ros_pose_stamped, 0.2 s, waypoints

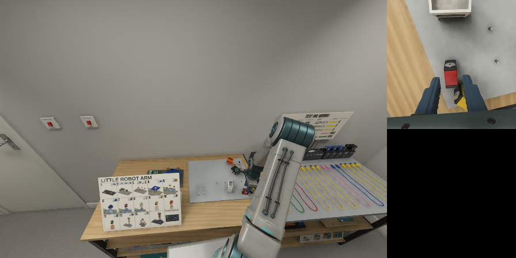R 431 -260 75, 0 0 -100, 96 -27 -1, 32. Base. Camera 11 139 858, 81 -10 -57, -12 -99 0
pose: {position: {x: 0.4312, y: -0.2598, z: 0.0746}, orientation: {x: -0.795, y: -0.606, z: 0.001, w: 0.003}}
gripper: {position: 0.0316}
base: {forward: 0.0000, left: 0.0000, turn_left: 0.000}

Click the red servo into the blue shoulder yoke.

pose: {position: {x: 0.4313, y: -0.2599, z: 0.0485}, orientation: {x: -0.796, y: -0.606, z: 0.001, w: 0.003}}
